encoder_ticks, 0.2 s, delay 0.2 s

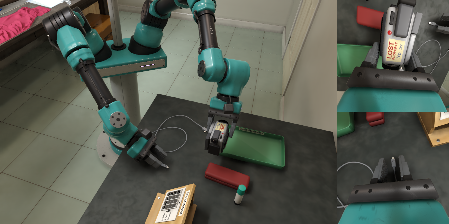R joints -6 65 67 75 22 66, 829 -4 31, 59 63 -50, 73 -69 -1, 29. L joints -5 55 63 -6 40 -36, 852 200 136, 38 -29 -88, -64 -77 -3, 60. Camera 1361 -146 743, -71 23 -67, 31 95 0
1981,2789,2806,2903,2293,2802,29,1996,2675,2763,1985,2500,1634,60

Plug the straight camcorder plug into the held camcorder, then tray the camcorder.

1976,2808,2781,2893,2289,2817,29,1997,2674,2765,1988,2498,1632,50
